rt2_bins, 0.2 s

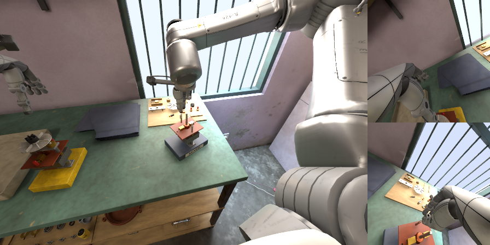R 537 -236 185, 3 -2 -100, 87 -50 4, 3, tips 17 41 134, 26 59 136, 6 61 135, -11 47 60. L 659 190 275, 0 0 -100, -100 0 0, 104, tips 9 10 133, 25 -112 135, 6 -113 135, -11 -113 131. Base. Head -27 41. Camera 131 -39 496, 67 -35 -65, -46 -89 0

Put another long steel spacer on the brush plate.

0 127 128 127 128 128 128 255 128 128 127 128 128 128 128 128 128 128 128 128 128 128 128 128 128 128 0 128 128 128 128 128 128 128 128 128 128 128 128 128 128 128 128 128
